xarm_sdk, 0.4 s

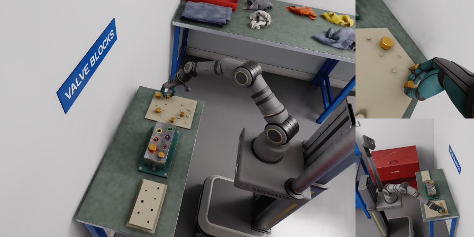R 586 -226 33, 0 0 -100, 98 17 0, 17, tips 13 24 104, 20 54 105, 6 53 105. Base. Camera 391 687 1018, 8 -62 -78, -97 -24 9
arm.set_servo_cartesian([585.7, -225.7, 33.0, -179.9, -0.2, 100.0])
arm.set_gripper_position(181)
arm.move_thumb(13.0, 23.8, 104.0)
arm.move_index(19.9, 54.1, 105.3)
arm.move_middle(5.5, 53.0, 105.0)
base.move(0.0, 0.0, 0.0)

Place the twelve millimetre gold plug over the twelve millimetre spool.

arm.set_servo_cartesian([586.0, -226.2, 29.0, -180.0, -0.2, 99.9])
arm.set_gripper_position(143)
arm.move_thumb(12.6, 23.7, 104.2)
arm.move_index(19.9, 47.6, 105.3)
arm.move_middle(5.5, 50.5, 105.0)
base.move(-0.1, -0.1, 0.0)
